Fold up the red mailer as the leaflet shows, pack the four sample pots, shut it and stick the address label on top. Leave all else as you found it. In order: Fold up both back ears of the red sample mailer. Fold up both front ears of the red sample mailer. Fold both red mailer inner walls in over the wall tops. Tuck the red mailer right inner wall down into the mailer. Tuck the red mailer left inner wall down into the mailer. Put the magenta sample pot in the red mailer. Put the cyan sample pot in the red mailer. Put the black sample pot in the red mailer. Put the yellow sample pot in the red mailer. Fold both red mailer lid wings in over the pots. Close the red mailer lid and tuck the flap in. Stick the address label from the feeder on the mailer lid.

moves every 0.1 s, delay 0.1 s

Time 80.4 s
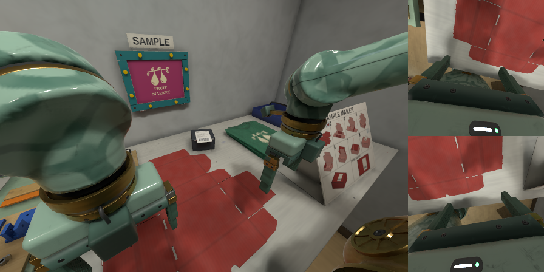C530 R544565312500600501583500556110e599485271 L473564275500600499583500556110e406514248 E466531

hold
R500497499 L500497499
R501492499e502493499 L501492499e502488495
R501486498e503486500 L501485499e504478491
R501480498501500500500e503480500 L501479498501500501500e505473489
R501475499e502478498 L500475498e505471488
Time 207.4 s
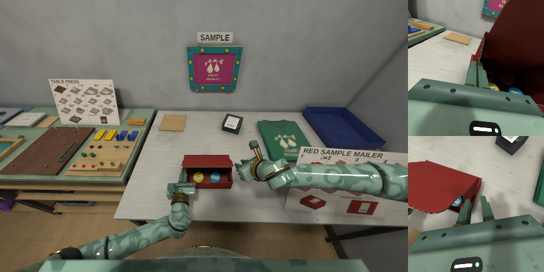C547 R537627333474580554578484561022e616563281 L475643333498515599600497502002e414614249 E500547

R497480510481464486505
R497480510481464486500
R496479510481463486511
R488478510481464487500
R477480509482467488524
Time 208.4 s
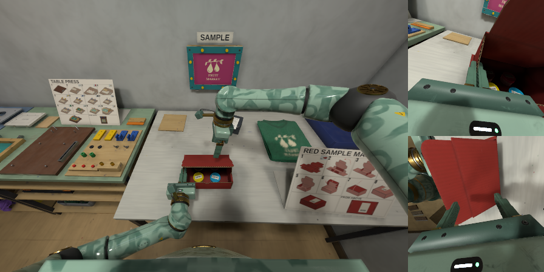C547 R503614341487598489499511599080e573543310 L475643333498515599600497502002e414614249 E500547

R488500501
hold
R501500500
hold
hold
R500500500
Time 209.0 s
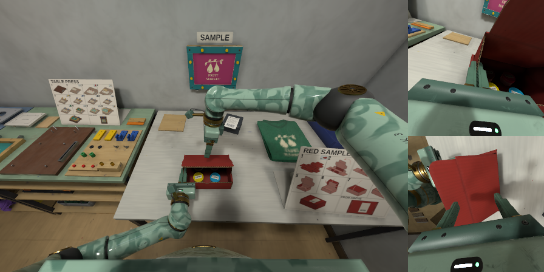C547 R502614341486598490500511599080e570543311 L475643333498515599600497502002e414614249 E500547

R499501501
hold
R500500500
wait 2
R507509490496501500508
R513518480494502500509
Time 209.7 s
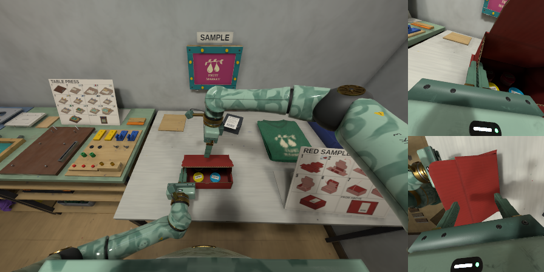C547 R503615339486598487501513599082e571545311 L475643333498515599600497502002e414614249 E500547

R510520482
R503518488501500500500
R500518492503499500500
R500518495504500500495
R501518498505500500500
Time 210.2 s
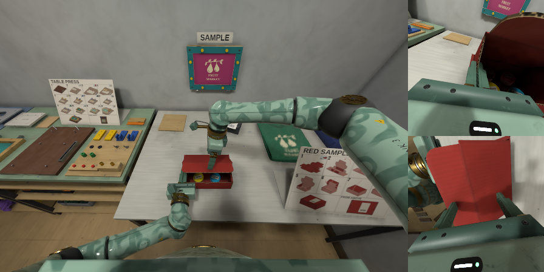C547 R505624333485598487501513599090e575550310 L475644333498514599600498502002e414614249 E500547

R501517500505500500487
R500516501505500499500
R500515502506500499490e498503500
R500512502510500500500
R501508504515500500492
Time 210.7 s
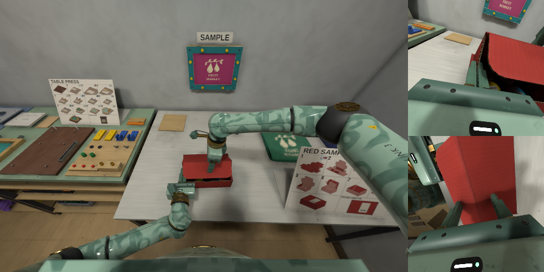C547 R505632333486599496502504600066e575552309 L475644333497514599600498503002e414614249 E500547

R501506505516500500500
R500505505515500500493 L500500500499500499500
R500504505514500500500
R500504505511500500500
R500504505507500500500 L501499499
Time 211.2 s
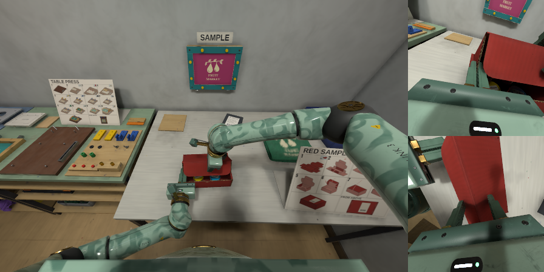C547 R505633335486597521502479598052e577552309 L475644334497514599600499504002e414614249 E500547

hold
hold
hold
L500500500500500500500
hold
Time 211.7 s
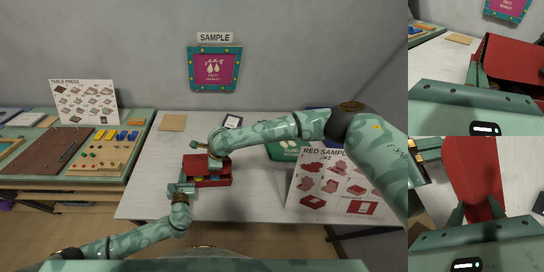C547 R505633335486596524501476597052e577552309 L475644334496514599600499504002e415614249 E500547

hold
hold
L500500500500500500500
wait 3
R500502506501497500497 L500500500500500499510
R500502509501495500500 L500499498
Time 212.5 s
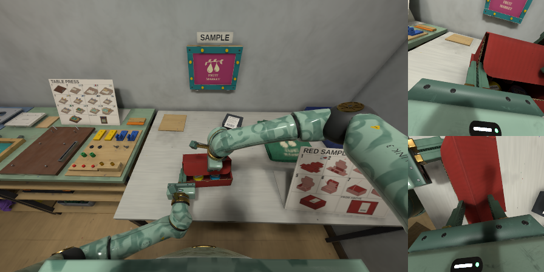C547 R505634336486596524498475597050e577552309 L474644334496513599600500504012e415614249 E500547

R499502508 L501497488498501498500
R499503503502499500500 L500494477498501498504
R500505500504500500500 L496492470
R500507497507500500500 L490493468500500499508
R501512495511500501500 L479490472e473491483
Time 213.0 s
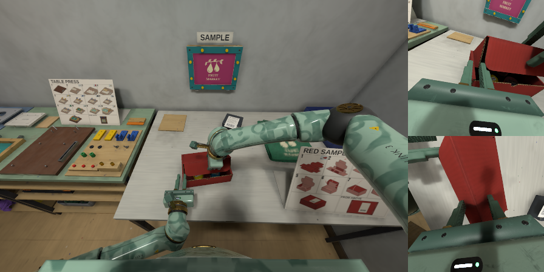C547 R505636336485594531496468595050e578553308 L471641320497516599600497503023e410614240 E500547

R500515494515501501500 L468486479500500500506
R500517494517501501500 L464483488
R499517494518500501500 L466481493
R500515495515500501500 L480487497
R500512496508500501500
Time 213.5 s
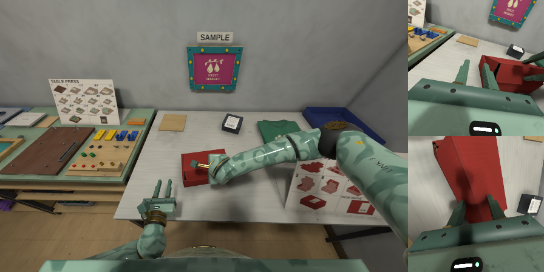C547 R505643333484582555497444583049e578565305 L457633315498516599600498503029e394605235 E500547

R500506497491500500500
R501502495475500498510
R500500492472500499500 L499500500
R499502488476500500510e494484506
R499508489484500500500
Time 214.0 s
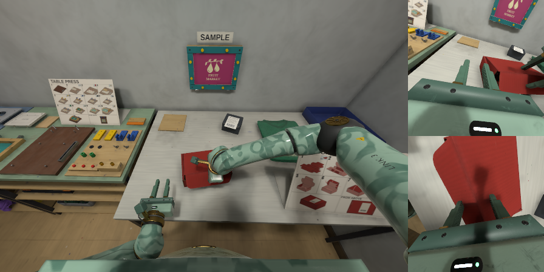C547 R506646329485596524497475597070e577559307 L457633315497516599600498503029e393605235 E500547

R499513493491500500500
R500515496494500500500
R500514498495500500500
R500511499
R500509499
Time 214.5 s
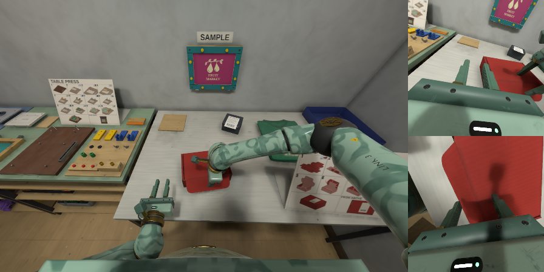C547 R505651328485598514497485599070e574561307 L457633315497515599600498503029e393605235 E500547

R500509499
hold
hold
hold
hold
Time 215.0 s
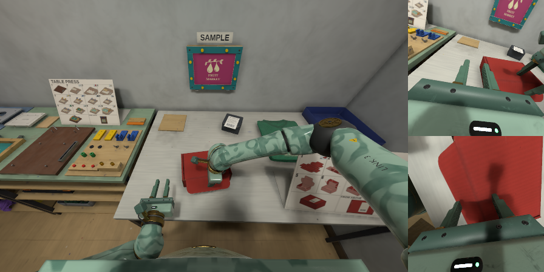C547 R505651328485598516497484599070e574562308 L457633315497515599600498503029e393605235 E500547

hold
L499501503
hold
hold
hold
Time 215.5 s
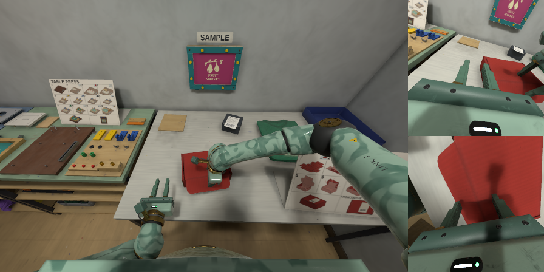C547 R505651328486598516497484599070e574562307 L456633316497515599600498503029e393605235 E500547

R500495499
R500481500497499500504
R499463504496499500500
R500454507495499499515
R499453514492497499500
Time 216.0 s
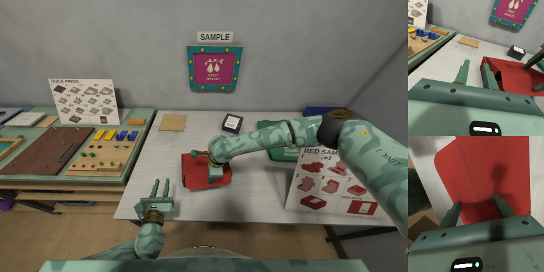C547 R505638329486598511496489599085e576553309 L456633315497515599600498503029e393605235 E500547

R498455522489496499512
R496458526486495498500
R496460526486495498507
R496467521488496499500
R497478514492497500500
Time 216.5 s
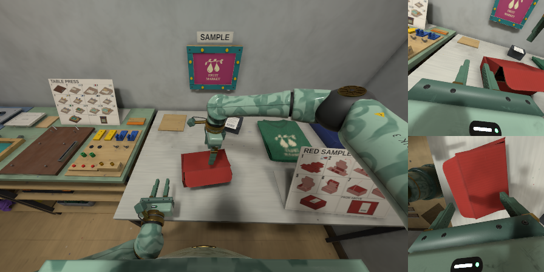C547 R504616341488598486488512598103e569543311 L457634315497516599600498503029e394605235 E500547

R499488508496499500500
hold
hold
hold
hold
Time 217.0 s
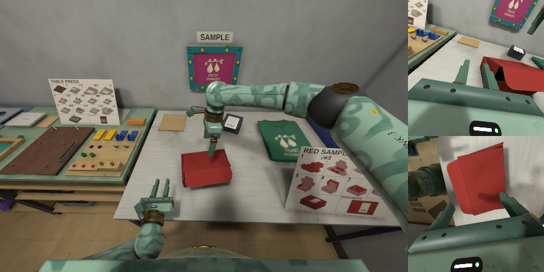C547 R503613343488598483487516598103e566543311 L456634315497516599600498503029e393605235 E500547

L505510499499500501503
L510520498498500501500
L515524498497500501500e517509503
R500499500 L520525498497501501500e520511505
L527520500497501501500e524512506
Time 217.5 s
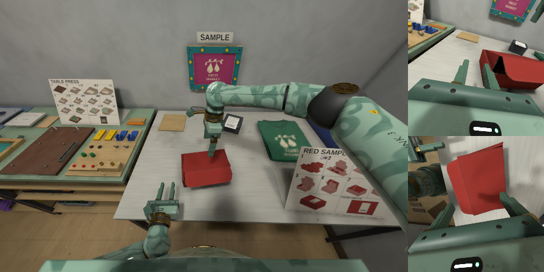C547 R503613344488598483487516598103e566543311 L464645315497519598600500503032e401609236 E500547

L532512503498502501500
L532505504499502500500
L527500503500502500500
L517491503
L505482502
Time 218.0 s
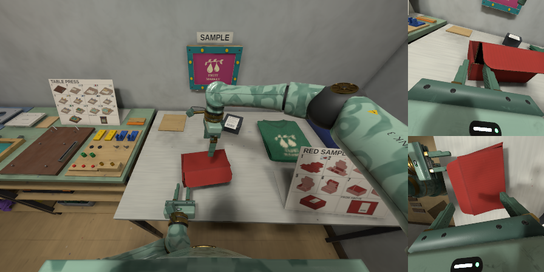C547 R503613344488598483487516598103e566543311 L477644317499520598600500500032e412615239 E500547

L499477504
L499475506e493497506
L499472509e494497509
L498471512e496498509
L498472515500500500500e497498510
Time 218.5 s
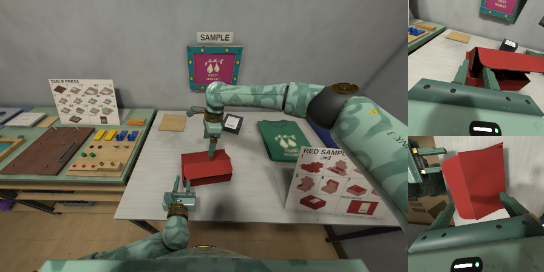C547 R503613344488598483487516598103e566543311 L477630322500520598600500500032e409613242 E500547

L498474516e499498511
L498479514e500498510
L498487511e500499508
L498501507500498500500e503501504
L498516505500497500500
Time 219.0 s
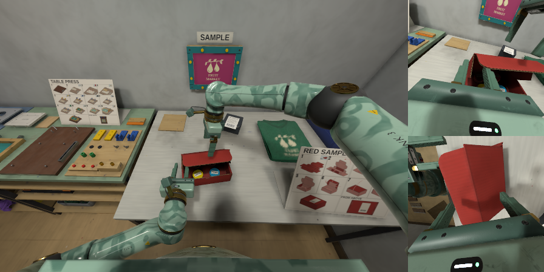C547 R503613344488598483487516598103e566543311 L476624328498521598600500502032e409613246 E500547

L498529506500495500500
L498537508500493500500
L498536508500492500500
L498528507500494500500e517504503
L499516504500497500500
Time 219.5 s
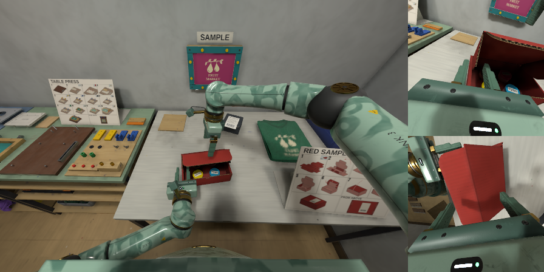C547 R503613344488598483487516598103e566543311 L474641332487520597599500513032e418616246 E500547

L499506501
hold
L500500499
L500500500500499500500
L500500500
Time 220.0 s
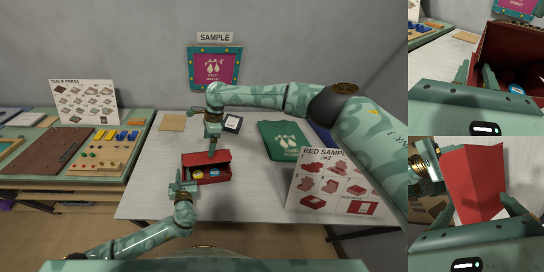C547 R503613344488598483487516598103e566543311 L474642332486520597599500514032e419616246 E500547

hold
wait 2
L501499499
L501499498
hold
hold
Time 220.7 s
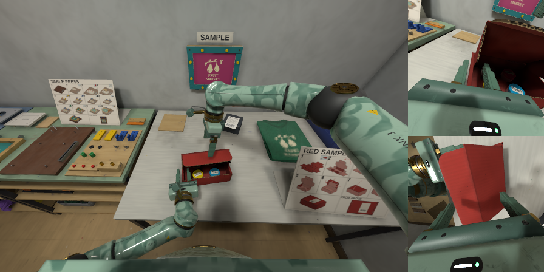C547 R503613344488598483487516598103e566543311 L474642332486520597599500514032e419616246 E500547

hold
R500503503496499499497 L499498507500500500495
R499507505492499498500 L498496513500501500485
R499511502494499499496 L498498513
R500513497498500500493 L498501509499500499482
R501511495 L500500504
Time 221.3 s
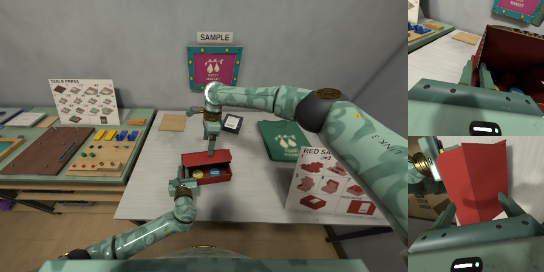C547 R503617344490596475486524596093e561547311 L474642336487521597599500514004e420615248 E500547

R501508495
R500505497
hold
hold
R500500500
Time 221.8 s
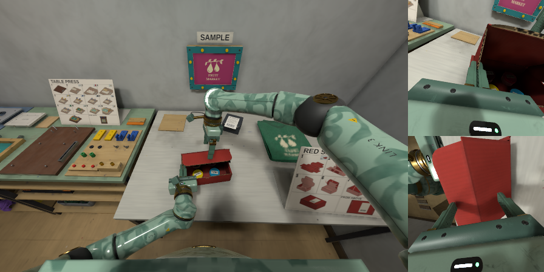C547 R503620343490596475486524596093e562549311 L474642337487521597599500514002e419615249 E500547

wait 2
R500504499499500500496
R500508498499500500492
R500511497501501500500
R500513496503501500491
R500514497503500500500
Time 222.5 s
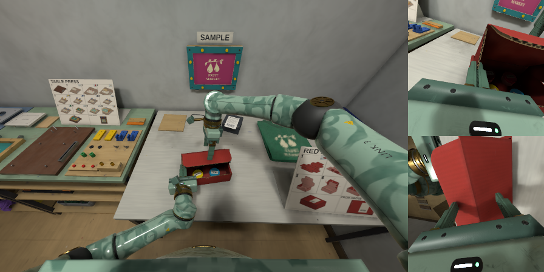C547 R503624342489596475487523596076e562551311 L474642337487521597599500514002e419615249 E500547

R500513498504499500491
R500511501509500501500e511498499
R501508503515501502491e517493500 L500499500500500500500
R500505503516500503500
R500504503514500503493
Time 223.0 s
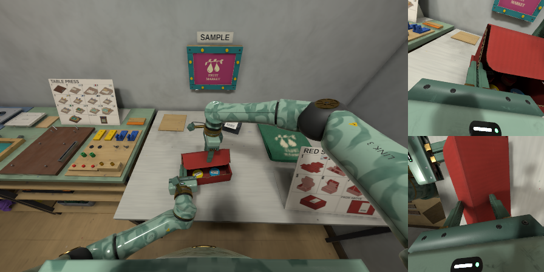C547 R503630343487599494486504599059e568550310 L474642337487521597599500513002e419615249 E500547

R500504504513500502500 L500499500
R500504503512500502500
R500502502507500501500
hold
hold
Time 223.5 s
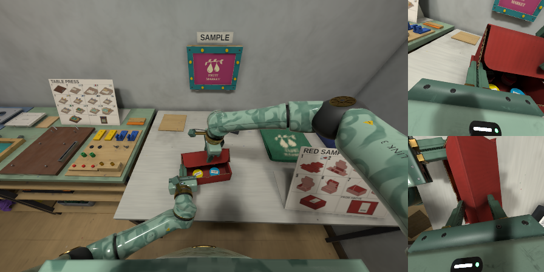C547 R503631344485598510486488598052e571549310 L474642337486521597599500514002e420615249 E500547

R500501501501500500497 L500499499500500500510
hold
hold
L500500500
L500500498
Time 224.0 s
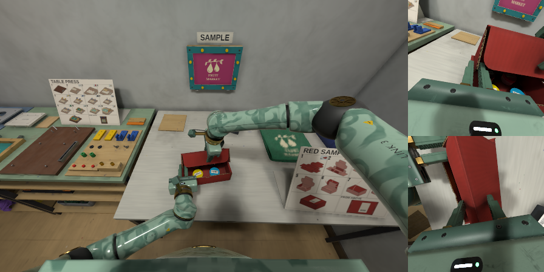C547 R503631344485598511486487598050e572549310 L474642337486521597599500514012e420615249 E500547

L501497488
R500501500 L501495476500500500504e494501486
R500503498502500501500 L498494468e489500481
R500505496505500501500 L492492466500500500508
R501509494510500501500 L480489471
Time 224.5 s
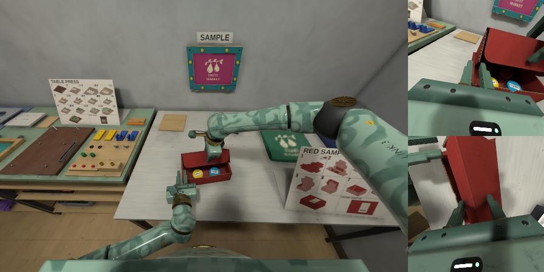C547 R503632344484598515486483598050e573550310 L472639324487522597599500514024e415615240 E500547

R502513492514500502500 L469487478501500500506
R502516491516500503500 L466484485
R502516491517500503500 L470483491e470486492
R501514493515500503500e506517496 L482489496500499500500e482491497
R500511495512500502500 L494496499
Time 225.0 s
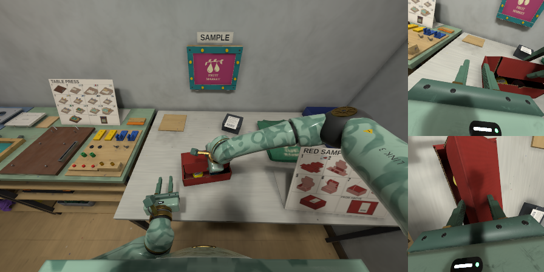C547 R504640339480588544488453588050e578556308 L458631317487521597599500514030e400609234 E500547

R500506497507500501500
hold
hold
hold
hold
R501504499504500501500
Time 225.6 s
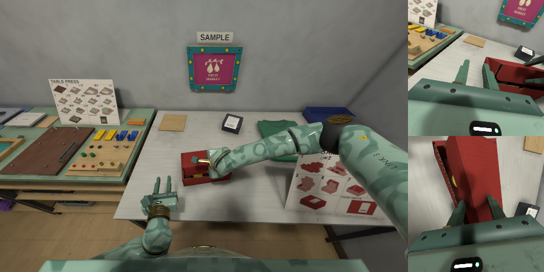C547 R504641339479586547488450586050e578559307 L458631317486521597599500514030e400609234 E500547

R501508498507500501500
R501510497508500501500
R501508498505500501500
R501504497490500498500
R501501495474499495509
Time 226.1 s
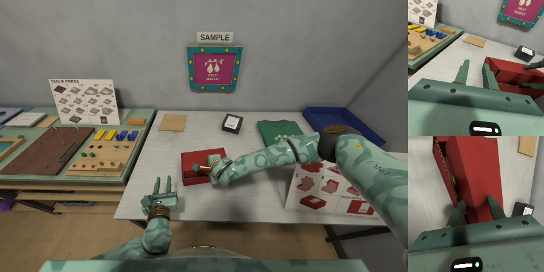C547 R504645337479584550488447584050e578563306 L458631317486521597599500514030e400609234 E500547

R500500491471499495500
R500503488475500496515
R501507489484500498500
R500512493491500499500
R501515495494500499500
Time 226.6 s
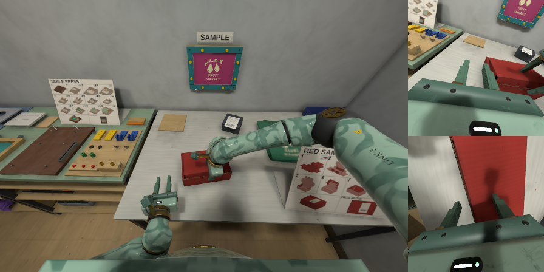C547 R505648333484597516485482597070e573556309 L458631317486521597599500514030e400609234 E500547

R500514497495500499500
R500511499
R500508499
hold
hold
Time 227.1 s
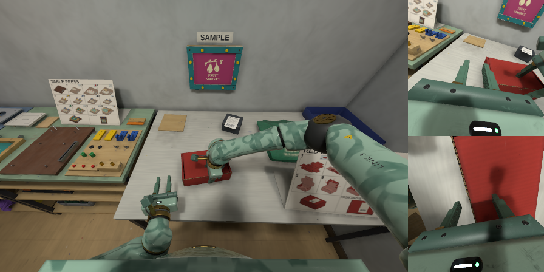C547 R505653333485598512485485598070e571560308 L458631317486521597599500514030e400609234 E500547

L500500500
hold
R500500499
R501486499
R505470499e510476503
R521459501e526467500
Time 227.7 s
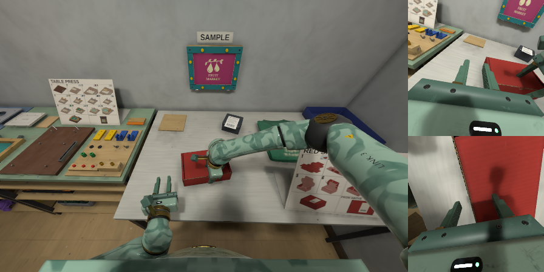C547 R505649332485598512485486598070e573554309 L458631316486521597599500514030e400609233 E500547

R540458501e540466494
R552462501
R555469500
R546476500
R533483500
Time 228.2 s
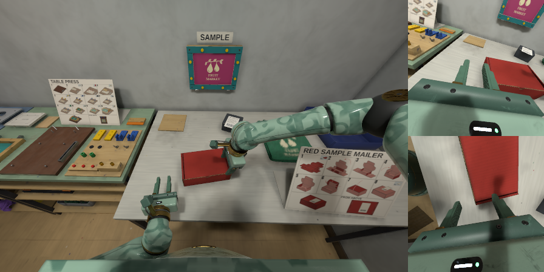C547 R530628332484598512485486598070e597540301 L458631317486521597599500514030e400609234 E500547

R518491501
hold
hold
hold
B500499501
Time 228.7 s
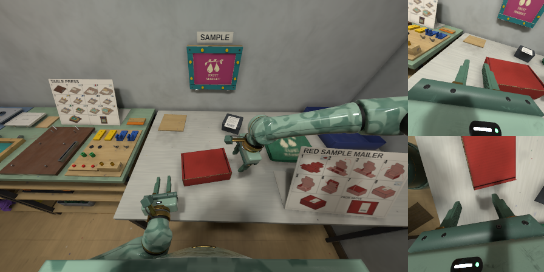C547 R535626332485598511485486598070e601539299 L458631317486521597599500514030e400609233 E500547

B503496511
B508490527
B513483543
B517479554
B518478557
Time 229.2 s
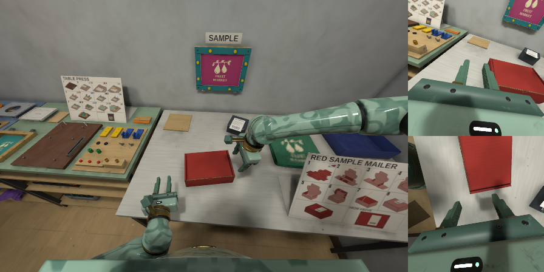C547 R535626332485598511485486598070e601539302 L458631317486521597599500514030e401609232 E500547

B516480553
R499499499 B512485540
B506492522
hold
hold
